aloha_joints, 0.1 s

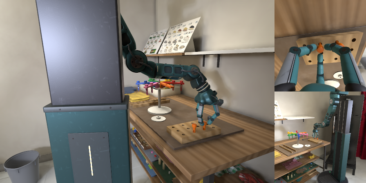R joints 82 19 65 -22 -49 -145, 116 -465 87, 0 0 -100, 30 95 0, 28, tips 0 -21 152, 19 11 152, -20 11 152. Torso joints 839. Base. Camera -591 -144 401, 98 0 -21, -1 -100 -3
[1.430, 0.333, 1.129, -0.375, -0.849, -2.535, 0.19, 0.000, -0.021, 0.152, 0.019, 0.011, 0.152, -0.020, 0.011, 0.152, 0.839, 0.000, 0.000, 0.000]

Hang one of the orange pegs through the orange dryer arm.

[1.428, 0.336, 1.119, -0.385, -0.847, -2.519, 0.14, 0.000, -0.016, 0.152, 0.015, 0.009, 0.152, -0.017, 0.010, 0.152, 0.839, 0.000, 0.000, 0.000]
